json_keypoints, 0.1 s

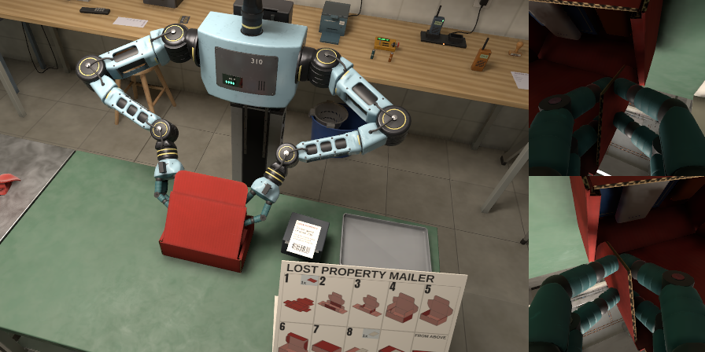R 503 -113 946, 74 35 -57, -20 93 31, 0, tips 18 -5 128, 19 7 131, -19 9 132, -19 -4 129. L 503 107 946, 74 -35 -57, 21 93 -30, 0, tips 19 3 130, 19 -9 132, -19 -9 132, -19 3 129. Base. Camera 1163 267 1882, -66 -12 -74, -23 97 5
{"right": {"points": [413.5, -155.0, 1014.3, 504.9, -122.1, 943.2, 500.8, -103.5, 949.4], "thumb": [18.3, -4.7, 128.4], "index": [18.6, 7.4, 131.0], "middle": [-18.6, 8.5, 131.5], "ring": [-18.6, -3.7, 128.9]}, "left": {"points": [414.3, 149.0, 1014.9, 505.3, 116.2, 943.2, 501.2, 97.6, 949.3], "thumb": [18.8, 3.3, 129.6], "index": [18.6, -8.9, 131.7], "middle": [-18.6, -9.2, 131.5], "ring": [-18.6, 3.0, 129.0]}, "base": [0.0, 0.0, 0.000]}

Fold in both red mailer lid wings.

{"right": {"points": [397.9, -163.3, 981.3, 497.5, -123.4, 926.5, 491.5, -105.3, 932.5], "thumb": [18.4, 13.5, 118.1], "index": [18.6, -27.9, 104.3], "middle": [-18.6, -29.2, 102.3], "ring": [-18.6, 24.2, 108.9]}, "left": {"points": [398.7, 157.6, 980.9, 498.2, 117.7, 926.0, 492.0, 99.2, 932.1], "thumb": [18.8, -18.0, 116.7], "index": [18.6, 29.2, 102.7], "middle": [-18.6, 28.6, 102.3], "ring": [-18.6, -23.6, 110.1]}}
